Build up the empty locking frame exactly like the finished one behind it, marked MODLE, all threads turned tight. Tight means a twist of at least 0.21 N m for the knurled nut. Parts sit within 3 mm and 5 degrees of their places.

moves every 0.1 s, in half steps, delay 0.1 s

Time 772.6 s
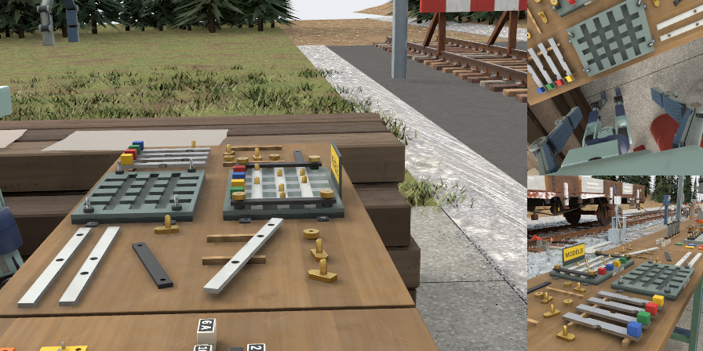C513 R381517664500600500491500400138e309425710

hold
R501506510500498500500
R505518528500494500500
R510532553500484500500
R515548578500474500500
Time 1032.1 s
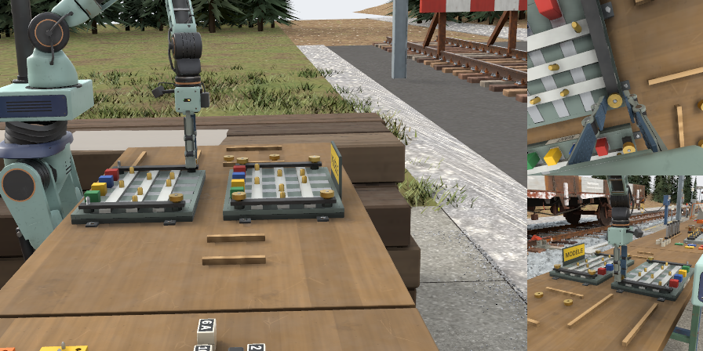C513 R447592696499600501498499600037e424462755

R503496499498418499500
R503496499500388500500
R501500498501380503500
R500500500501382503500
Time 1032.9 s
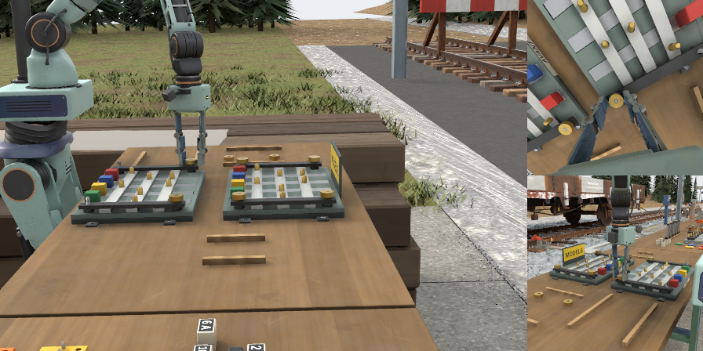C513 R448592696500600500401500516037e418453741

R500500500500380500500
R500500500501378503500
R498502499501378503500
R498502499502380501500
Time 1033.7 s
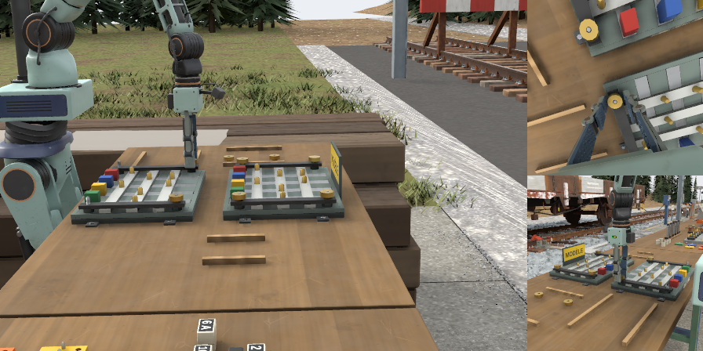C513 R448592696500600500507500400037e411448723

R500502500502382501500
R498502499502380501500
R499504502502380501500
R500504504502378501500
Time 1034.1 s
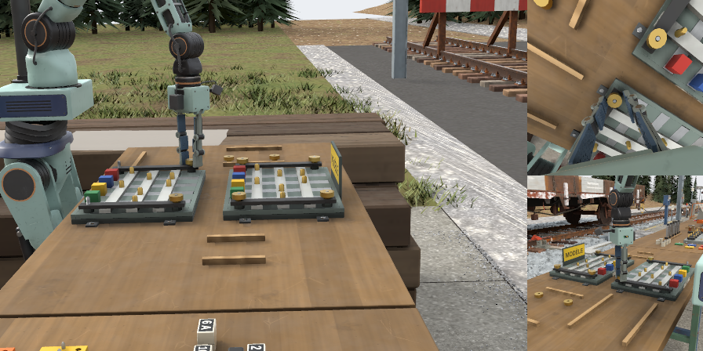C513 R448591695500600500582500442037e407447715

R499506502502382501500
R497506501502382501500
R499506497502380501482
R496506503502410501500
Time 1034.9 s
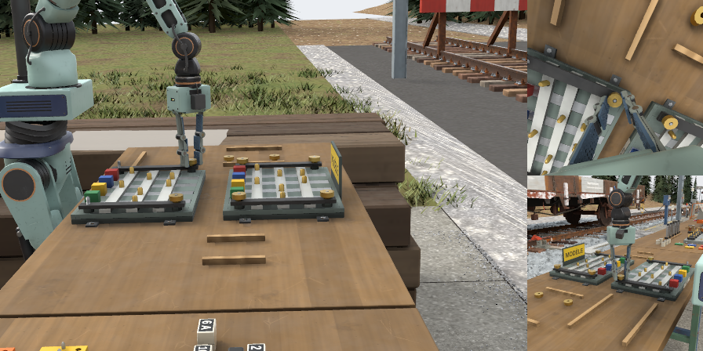C513 R449591695500600500576500565029e401448702

hold
R495506504500532500500
R496506503500580500500
R496506503499612502500
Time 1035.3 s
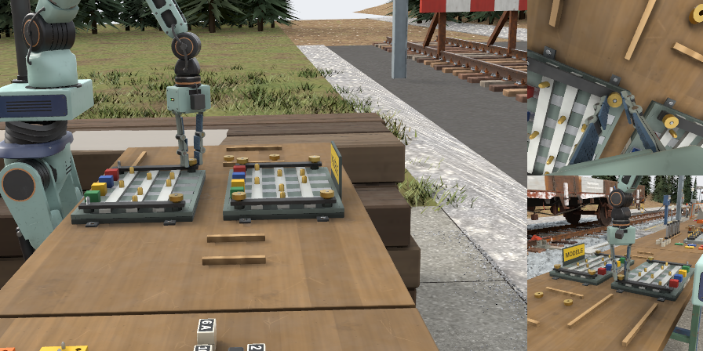C513 R448591695501600500581499558028e401448702

R498504504499622502500e524498547
R498504504500622500500
R498504504498622499500
R501504503497602501500
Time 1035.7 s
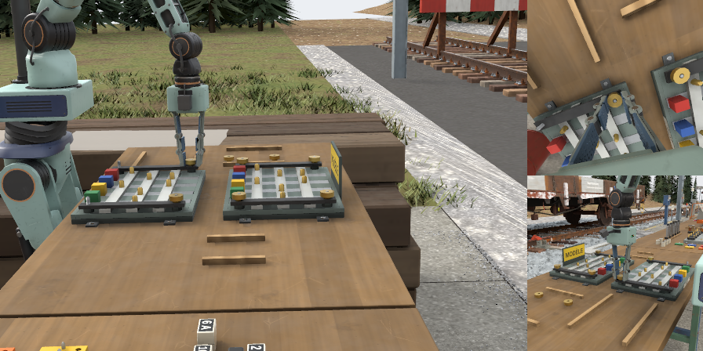C513 R448591695500600500598500479028e404447710

R501504503500572500500
R501504503500550500500
R501504503500544500500
R502504501500542500500
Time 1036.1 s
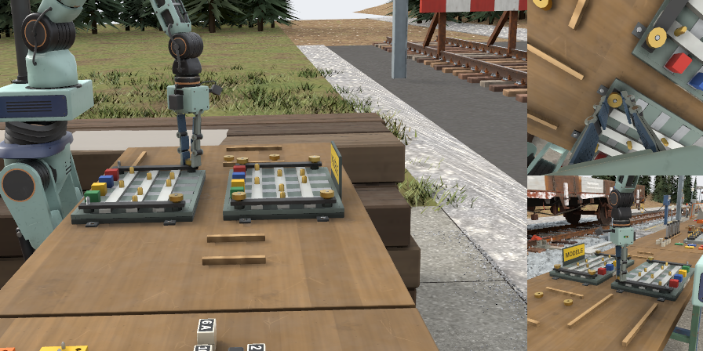C513 R448591696500600500572500430028e407447716

R502504501500542500500
R502504501498564499500
R502502501498596499500
R504502500498594499500
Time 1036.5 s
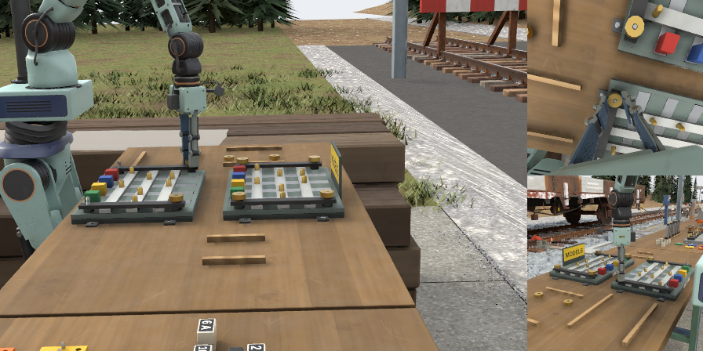C513 R448591696500600500543500410028e408447719

R504502500498570499500e517506532
R504502500498548499500
R503502499498544499500
R504502497498542499500
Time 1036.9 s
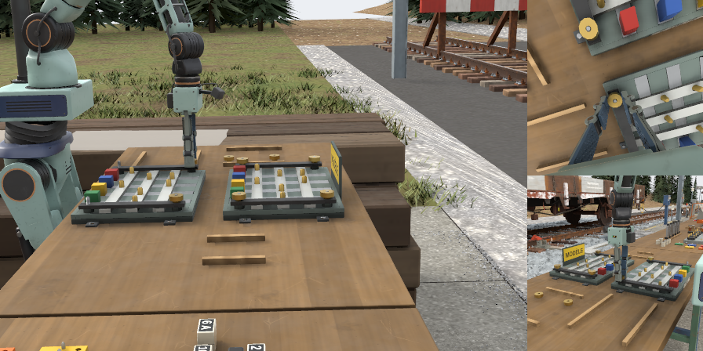C513 R447592696500600501492501400028e411448724

R504502497498542499500
R504502497498564499500
R505500498496594498500
R500500500500500500500
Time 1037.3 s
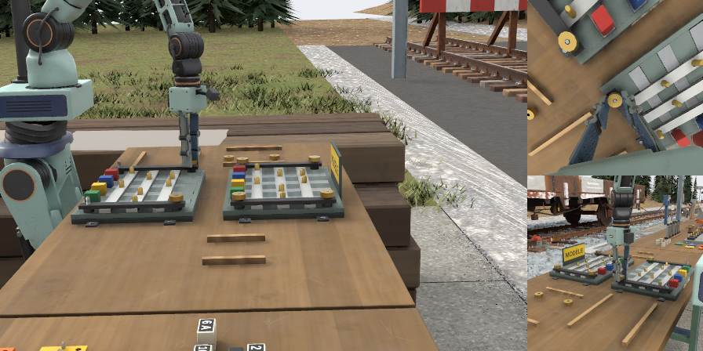C513 R447592696500600501459501409029e412448727

hold
hold
hold
hold
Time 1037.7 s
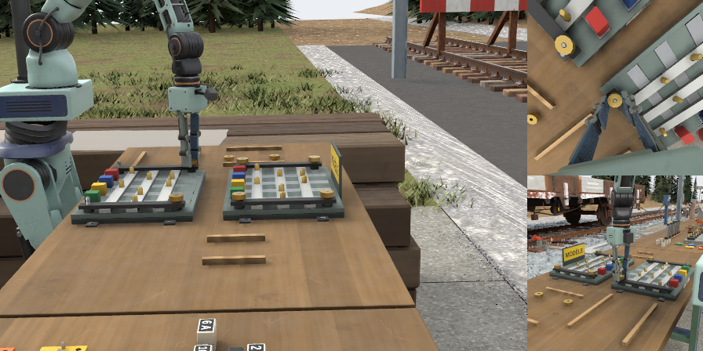C513 R447592696500600501459501409028e412448727

R500500500500506500500
R501500498500526500500
R501500498498542499500
R501500498498532499500
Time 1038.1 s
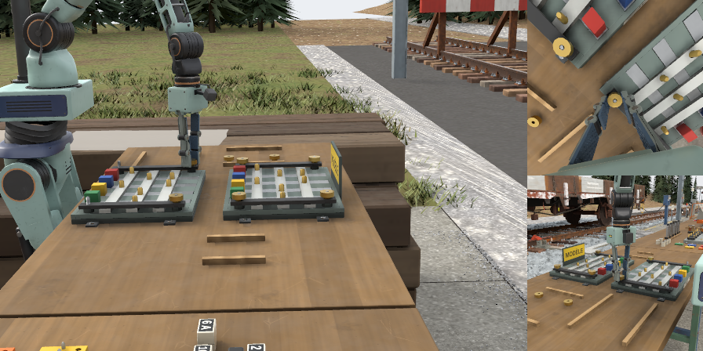C513 R447592696500600501452501412028e413448728

hold
hold
R501500498498520499500
R501500498498538499500
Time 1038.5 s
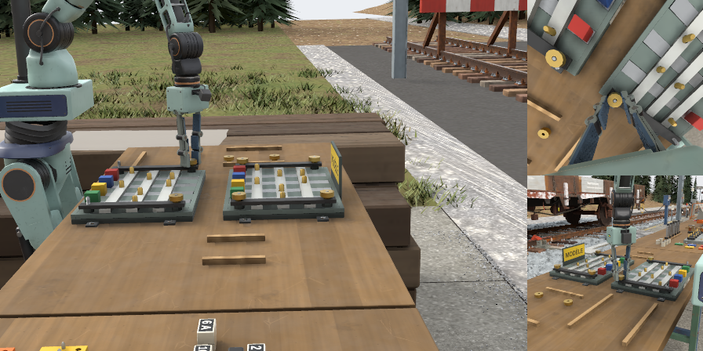C513 R447592696500600501440501420028e413449729

R501500498498528499500
hold
R501500498498502499500
hold
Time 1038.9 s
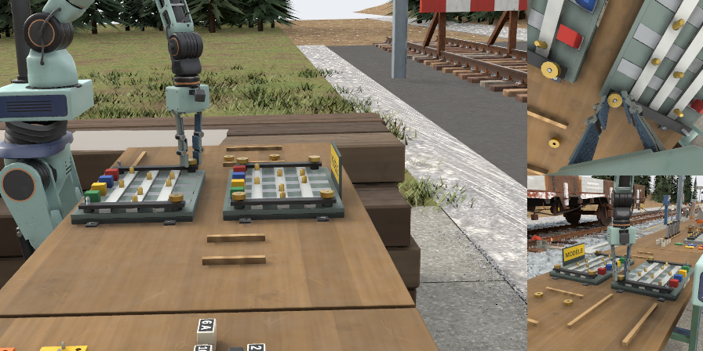C513 R447592696500600501427501432028e414449731

R501500498500504500500
R501500498500520500500
R501500498500534500500
R501500498498526499500
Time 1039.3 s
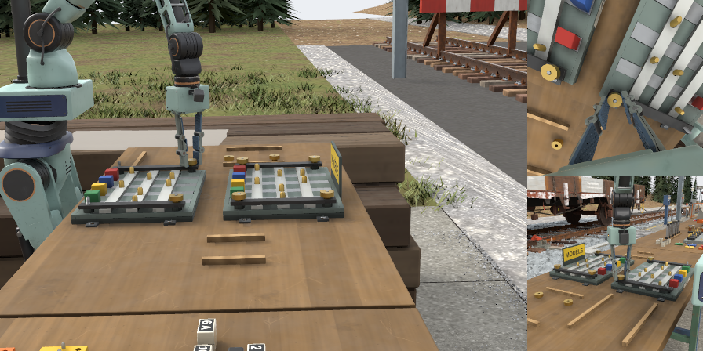C513 R447592696500600501422501437028e414449731

hold
hold
R501498498500524500500
R501498498500546500500
